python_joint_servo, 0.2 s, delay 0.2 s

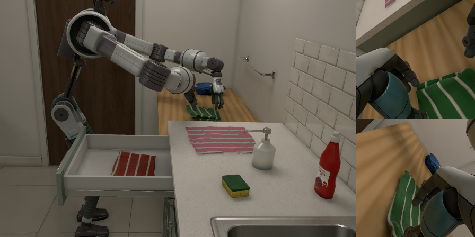R joints 84 55 -89 113 64 -27 -25, 653 -88 893, 42 9 -91, 14 98 16, 46, tips 22 25 153, 29 91 154, 6 91 154. L joints 88 15 -76 67 84 -66 -43, 795 -90 898, 5 16 -99, -4 99 16, 50, tips 21 -23 153, 30 -93 155, 6 -93 155. Torso joints 508. Base. Camera 95 -2014 1503, 22 92 -33, 98 -22 5
right.servo_j([1.467, 0.957, -1.559, 1.974, 1.118, -0.468, -0.428])
right.gripper.move(0.046)
right.move_thumb(0.022, 0.025, 0.153)
right.move_index(0.029, 0.091, 0.154)
right.move_middle(0.006, 0.091, 0.154)
left.servo_j([1.531, 0.266, -1.324, 1.175, 1.467, -1.152, -0.746])
left.gripper.move(0.050)
left.move_thumb(0.021, -0.023, 0.153)
left.move_index(0.030, -0.093, 0.155)
left.move_middle(0.006, -0.093, 0.155)
torso.move(0.508)
base.move(0.000, 0.000, 0.000)

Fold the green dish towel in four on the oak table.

right.servo_j([1.549, 0.973, -1.576, 1.948, 1.324, -0.568, -0.536])
right.move_middle(0.006, 0.090, 0.154)
left.servo_j([1.514, 0.357, -1.310, 1.291, 1.377, -1.054, -0.463])
left.gripper.move(0.045)
left.move_thumb(0.021, -0.026, 0.153)
left.move_index(0.030, -0.091, 0.154)
left.move_middle(0.006, -0.091, 0.155)
